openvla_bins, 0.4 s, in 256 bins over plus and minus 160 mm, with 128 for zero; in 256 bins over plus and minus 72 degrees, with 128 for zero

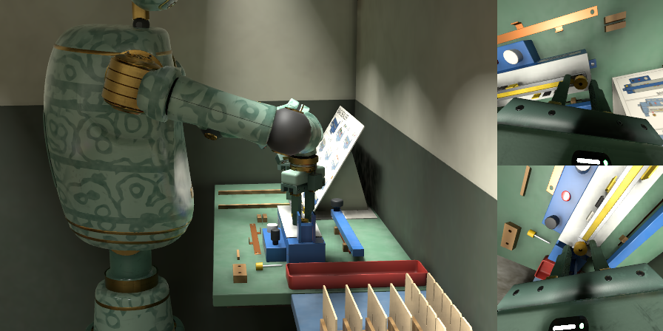R 129 126 1795, 1 98 21, 67 -16 73, 35. L 119 74 2026, 1 98 21, 40 -20 89, 35. Base. Camera 1425, -1 -98 -21

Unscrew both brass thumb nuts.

128 128 127 128 200 144 80 128 128 128 129 201 144 82 128 128 128
